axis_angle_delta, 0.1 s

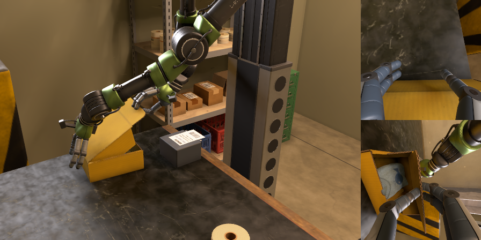R 408 -68 1050, 95 -11 -28, 28 -4 96, 0, tips 0 -8 144, 12 7 146, -12 6 146. L 656 -85 918, 40 -6 -91, -24 -97 -4, 80, tips 0 49 145, 12 -48 147, -12 -48 147. Base. Camera 990 1053 1612, -51 -74 -44, -82 57 0

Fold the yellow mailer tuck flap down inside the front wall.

right position: 0.0 0.0 0.0; rotation: -0.03 0.04 -1.00 0.9; thumb: 0.0 1.2 -0.5; index: 0.0 -1.2 -0.6; middle: 0.0 -1.0 -0.5
left position: -0.1 0.1 -0.6; gripper: 8.0; thumb: 0.0 0.0 0.0; index: 0.0 0.0 0.0; middle: 0.0 0.0 0.0
